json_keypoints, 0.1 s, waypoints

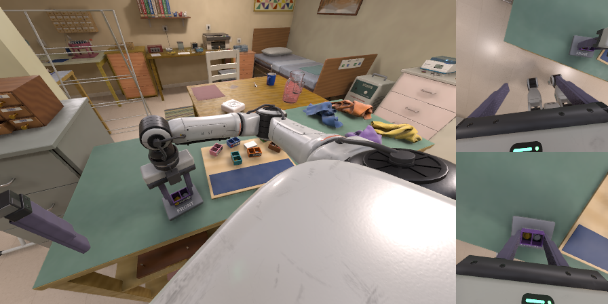R 424 -159 39, 0 0 -100, -27 -96 0, 57. L 350 106 225, 0 0 -100, 0 -100 0, 128. Base. Head -48 43. Camera 125 -62 495, 48 -54 -68, -75 -66 0
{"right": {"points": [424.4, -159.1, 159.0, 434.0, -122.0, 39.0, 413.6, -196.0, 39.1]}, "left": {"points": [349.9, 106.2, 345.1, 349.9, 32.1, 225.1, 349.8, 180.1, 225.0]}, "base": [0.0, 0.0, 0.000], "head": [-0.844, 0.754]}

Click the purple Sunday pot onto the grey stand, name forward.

{"right": {"points": [427.0, -159.1, 163.0, 435.5, -126.4, 43.0, 417.5, -191.7, 43.0]}, "left": {"points": [350.2, 105.9, 344.7, 350.1, 31.9, 224.7, 350.1, 179.9, 224.7]}, "base": [-0.4, 0.0, 0.000], "head": [-0.843, 0.754]}
